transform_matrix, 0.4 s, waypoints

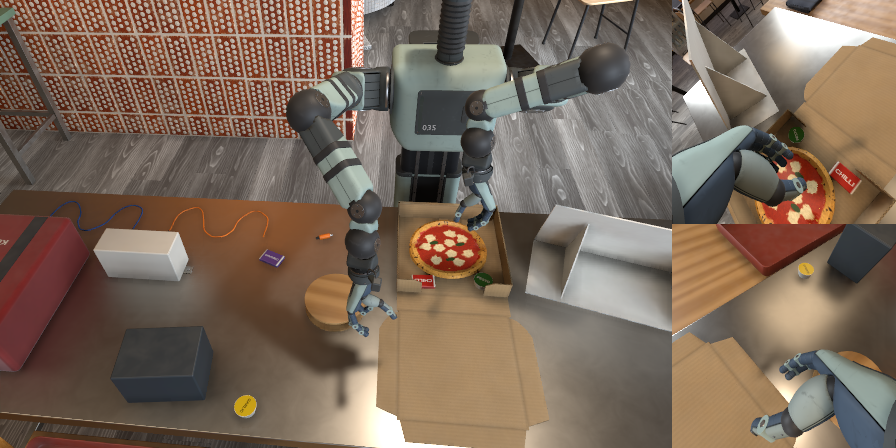R 585 -149 106, 21 64 -74, 16 -77 -62, 62, tips 13 2 105, 20 77 105, 6 77 105, -8 34 56. L 352 45 191, 15 -50 -85, -10 -87 49, 26, tips 13 -20 104, 18 -59 105, 3 -59 105, -11 -59 102. Base. Camera 1192 -155 1016, -70 -9 -71, -9 100 -4
right matrix: 0.964 0.157 0.214 0.585 -0.017 -0.769 0.639 -0.149 0.264 -0.620 -0.739 0.106; gripper: 0.062; thumb: 0.013 0.002 0.105; index: 0.020 0.077 0.105; middle: 0.006 0.077 0.105; ring: -0.008 0.034 0.056
left matrix: 0.984 -0.101 0.149 0.352 -0.014 -0.867 -0.498 0.045 0.179 0.488 -0.854 0.191; gripper: 0.026; thumb: 0.013 -0.020 0.104; index: 0.018 -0.059 0.105; middle: 0.003 -0.059 0.105; ring: -0.011 -0.059 0.102
base: 0.000 0.000 0.000

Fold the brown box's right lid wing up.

right matrix: 0.964 0.156 0.213 0.584 -0.017 -0.769 0.639 -0.148 0.264 -0.620 -0.739 0.100; gripper: 0.041; thumb: 0.013 0.014 0.105; index: 0.020 0.064 0.105; middle: 0.006 0.064 0.105
left matrix: 0.981 -0.109 0.163 0.355 -0.015 -0.870 -0.493 0.015 0.195 0.481 -0.855 0.172
